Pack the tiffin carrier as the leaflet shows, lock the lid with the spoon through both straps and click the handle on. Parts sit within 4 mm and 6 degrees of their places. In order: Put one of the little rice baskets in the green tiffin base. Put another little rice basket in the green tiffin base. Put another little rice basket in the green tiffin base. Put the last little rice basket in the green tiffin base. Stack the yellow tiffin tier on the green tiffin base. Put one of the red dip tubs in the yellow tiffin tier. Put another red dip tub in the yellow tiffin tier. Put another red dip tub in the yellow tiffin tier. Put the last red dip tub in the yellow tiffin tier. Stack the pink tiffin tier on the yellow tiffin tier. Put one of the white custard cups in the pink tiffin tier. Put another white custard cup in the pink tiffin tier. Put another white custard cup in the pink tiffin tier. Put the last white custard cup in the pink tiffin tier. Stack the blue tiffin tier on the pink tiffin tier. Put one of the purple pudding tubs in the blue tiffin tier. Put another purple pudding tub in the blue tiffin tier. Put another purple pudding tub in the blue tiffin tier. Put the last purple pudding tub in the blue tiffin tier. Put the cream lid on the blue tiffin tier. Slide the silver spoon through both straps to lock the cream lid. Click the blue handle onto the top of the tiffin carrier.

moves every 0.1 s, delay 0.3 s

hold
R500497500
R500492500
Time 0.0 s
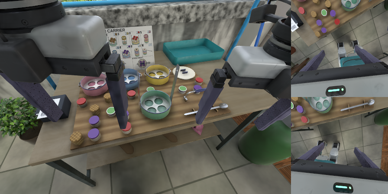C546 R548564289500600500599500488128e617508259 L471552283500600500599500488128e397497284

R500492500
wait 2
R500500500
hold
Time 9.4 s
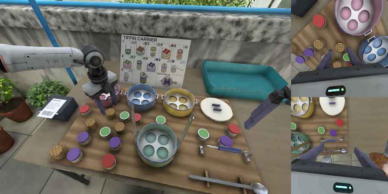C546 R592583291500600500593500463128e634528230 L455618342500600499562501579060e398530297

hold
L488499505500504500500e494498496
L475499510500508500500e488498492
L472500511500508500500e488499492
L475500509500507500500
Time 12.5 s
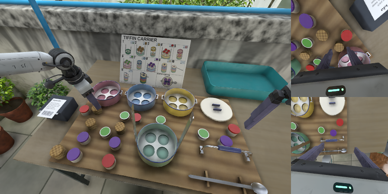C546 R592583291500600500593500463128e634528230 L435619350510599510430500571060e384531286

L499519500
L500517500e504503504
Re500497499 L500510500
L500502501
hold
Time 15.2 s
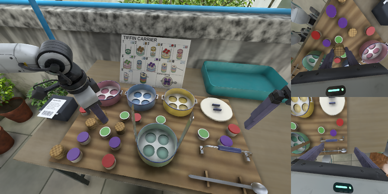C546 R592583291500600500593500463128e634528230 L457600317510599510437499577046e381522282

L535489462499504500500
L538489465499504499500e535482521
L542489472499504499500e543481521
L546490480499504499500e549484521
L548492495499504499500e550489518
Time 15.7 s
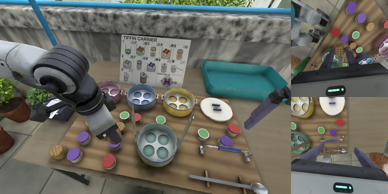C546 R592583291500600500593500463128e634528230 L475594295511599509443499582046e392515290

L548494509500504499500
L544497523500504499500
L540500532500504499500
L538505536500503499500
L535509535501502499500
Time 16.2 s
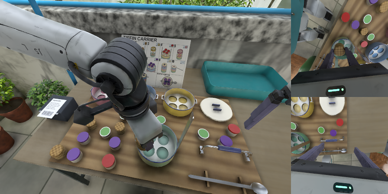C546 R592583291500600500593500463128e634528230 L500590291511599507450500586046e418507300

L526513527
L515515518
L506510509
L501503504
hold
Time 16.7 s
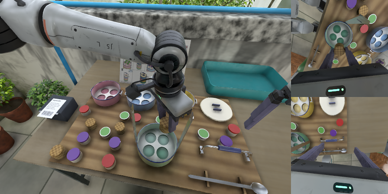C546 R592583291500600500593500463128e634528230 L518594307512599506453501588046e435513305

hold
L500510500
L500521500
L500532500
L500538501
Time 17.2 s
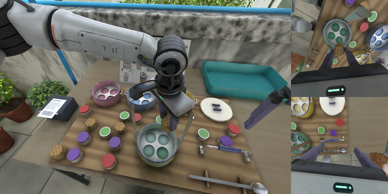C546 R592583291500600500593500463128e634528230 L519596309513599507453500588046e437515305

L499540501
L499538500e505518503
L500531500e505514502
L501522500e505510501
L500515500
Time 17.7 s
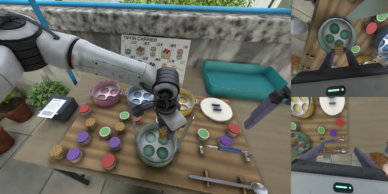C546 R592583291500600500593500463128e634528230 L519615309512599506453500588046e439524307

L499511500500500500510
L500505500500500500509
hold
hold
hold
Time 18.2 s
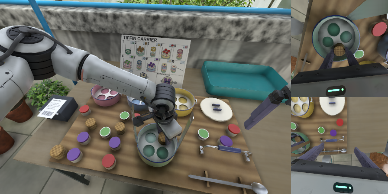C546 R592583291500600500593500463128e634528230 L519625309512599506453500588046e441529308

hold
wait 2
L500488500
L500476500
L500468501
L500465500
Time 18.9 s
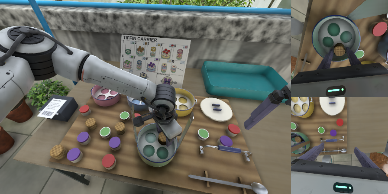C546 R592583291500600500593500463128e634528230 L519625308512599506453500588055e441530308

L500463500
L500463500
L499464501
L496466504
L487473516499500501500
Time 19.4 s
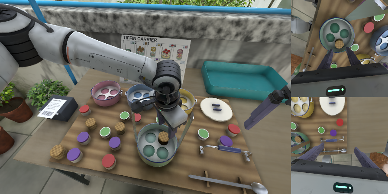C546 R592583291500600500593500463128e634528230 L519608309513599507453500588055e438521307

L477482528499500502500
L469491535498500503500
L464498537498500505503
L458505531497499506500e482502498
L454510523497499506504
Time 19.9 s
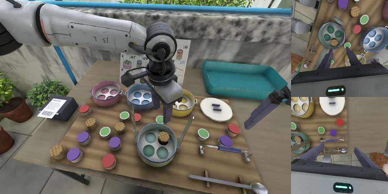C546 R592583291500600500593500463128e634528230 L512592317511599506453500588055e432514305

L451514515497500506500
L449518509497500507500
L449519504497499507500
L449520501497499506500
L449520499497500506500
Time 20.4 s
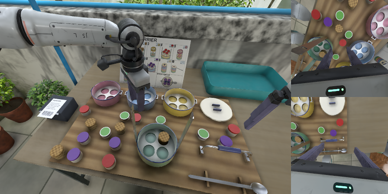C546 R592583291500600500593500463128e634528230 L487596331500600499453501588059e419517304

L450521497497500507500
L451521496497499507500e478505490
L450521495497499506500e478505489
L451521494497500505500
L453521493498500504500
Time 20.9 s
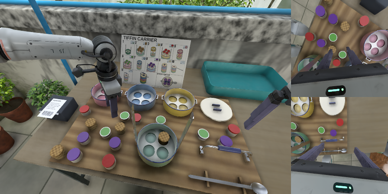C546 R592583291500600500593500463128e634528230 L459608330489599494452500588059e405522300

L462517494
L473512496
L486506498500500501500
hold
hold
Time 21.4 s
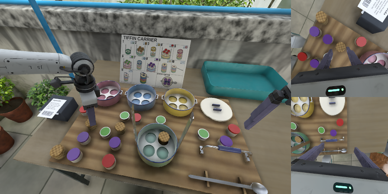C546 R592583291500600500593500463128e634528230 L436618327483598490451500587059e392526292

hold
L500500501
L500505501
L500512500
L500517500
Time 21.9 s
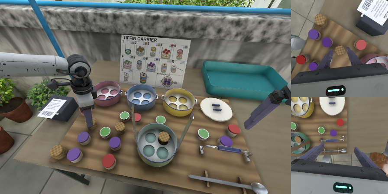C546 R592583291500600500593500463128e634528230 L433619327482598490451500587059e389527291

L500518500
L500514500
hold
L500501500
L500500500500500500483
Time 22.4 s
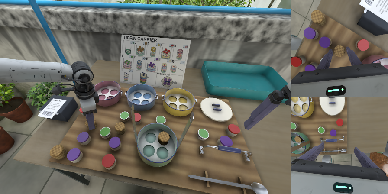C546 R592583291500600500593500463128e634528230 L433626327482598490451500587059e391530292

hold
hold
hold
hold
hold
hold
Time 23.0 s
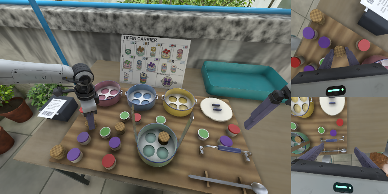C546 R592583291500600500593500463128e634528230 L433627327482598490451500587046e391531292

hold
L501488500
L504476500e498487497
L516472501e508485504
L531474502e519487512
L543477503499499500500e529490518
L550480504500498500500e534492519
L552483503500498500500e539493519
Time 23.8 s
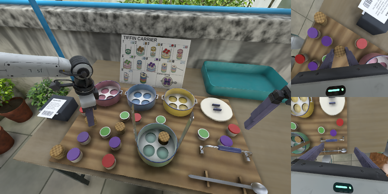C546 R592583291500600500593500463128e634528230 L437619327482598490451500587046e392526292

L553485503500498500500e541494517
L553486504500498499500e543495515
L553487503500498499500
L553487501
L553487497501498500500
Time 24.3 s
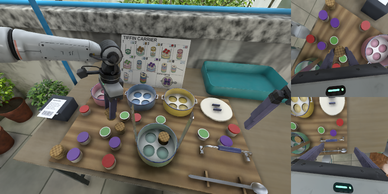C546 R592583291500600500593500463128e634528230 L463608329482598489449500586046e411522302

L551486489
L548486481500498499500
L538488469500498499500
L526490459500498500500
L512492451
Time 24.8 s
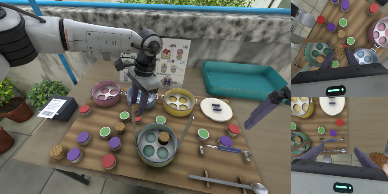C546 R592583291500600500593500463128e634528230 L492601328482598489446500584046e436520307

L500495449500499500500
L493498457e490488497
L492499469
L495499484
hold
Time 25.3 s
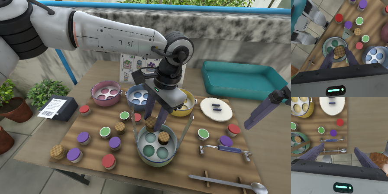C546 R592583291500600500593500463128e634528230 L504596305482598489443499582046e442516306

L500500500
hold
L500502500
L500510500
L500520500
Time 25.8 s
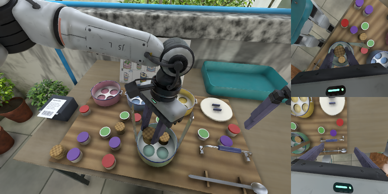C546 R592583291500600500593500463128e634528230 L501595296483598488443500582046e440513305

L500530500
L500538500
L500541500
L500539500500500499500
L500531500
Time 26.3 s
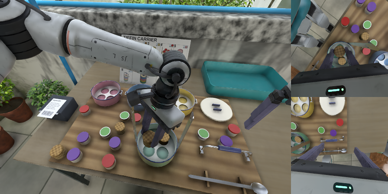C546 R592583291500600500593500463128e634528230 L501604296482598488443500582046e441517306

L500522500
L500515501
L500511500500499500510
L500505500500500500509
L500501500
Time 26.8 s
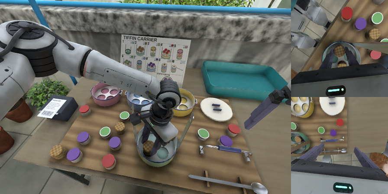C546 R592583291500600500593500463128e634528230 L501622296483598488443500582046e443528308

hold
hold
hold
hold
hold
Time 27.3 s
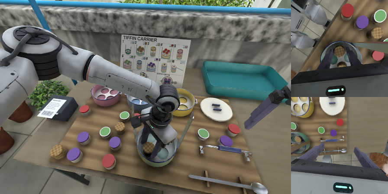C546 R592583291500600500593500463128e634528230 L501625296483598488443500582055e444530308

L500489500
L500477500
L500468500
L500465500
L500464500
L500464500
L500464501
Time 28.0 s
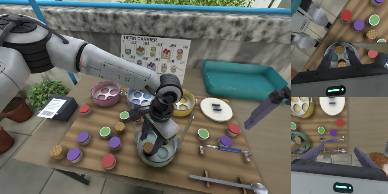C546 R592583291500600500593500463128e634528230 L501614296483598488443500582055e442525308

L501466505
L506472518500500500500e502486496
L510479532501499499500
L514487543502499497500
L516492549503500496503
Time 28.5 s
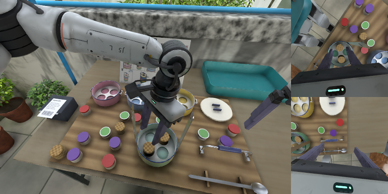C546 R592583291500600500593500463128e634528230 L502595298483598488443500582055e439515306

L515495551504500495500
L512496551505499494500
L502497546505499494500
L488498538505500494504
L472498520505500494500
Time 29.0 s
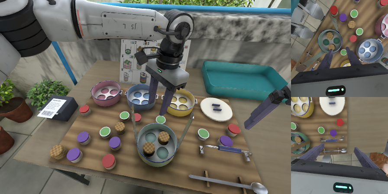C546 R592583291500600500593500463128e634528230 L510589323490599492442501581055e444515305

L460499502505500494500
L455500488505499494500
L455503482505499494500e437495485
L456511480504499495500
L459519480503499495500
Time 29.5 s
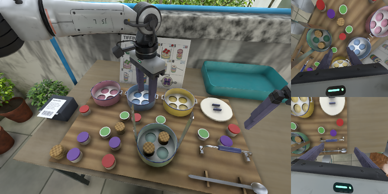C546 R592583291500600500593500463128e634528230 L497588334502600501441500581059e430515305

L466530483503500494500
L473538487504500494500
L482545491503500496500
L489547494502500497500
L494540497e495516499
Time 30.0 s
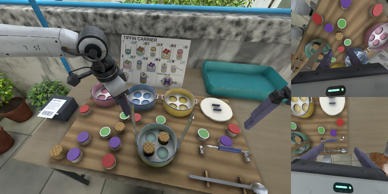C546 R592583291500600500593500463128e634528230 L475598325513599510440500580059e398519295

L497528498e501508502
L499514500e502505502
L500505500
hold
hold
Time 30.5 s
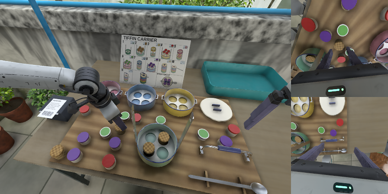C546 R592583291500600500593500463128e634528230 L471619322517598512440500580059e391529292

L500508500
L500516500
L500518500
L500516500
L500510500
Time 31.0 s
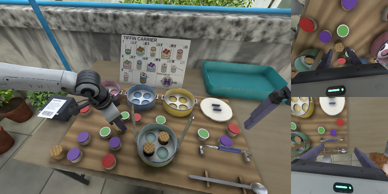C546 R592583291500600500593500463128e634528230 L471622322517598512440500580059e392530293

hold
hold
L500500499500499500483
hold
L499500500500500500500
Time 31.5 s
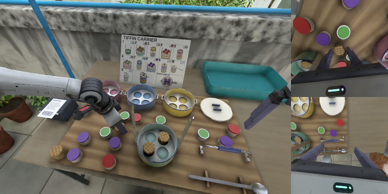C546 R592583291500600500593500463128e634528230 L471627323517598512440500580059e393534294

hold
L500500500
hold
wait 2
L500487500
L501472500500501500500
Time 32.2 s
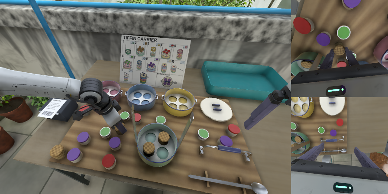C546 R592583291500600500593500463128e634528230 L471627322517598512440500580046e392534294

L503459502500505500500e497479496
L507452504500511500500
L515451508500520500500
L523455512499529501500
L532464518500534501500
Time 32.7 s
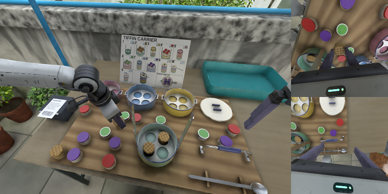C546 R592583291500600500593500463128e634528230 L471616323517598512443500582046e391529292

L539473519500535500500
L544480506500535499500
L546485491501535499500
L542491474501535500500e536496512
L535495461501534500500e529496508
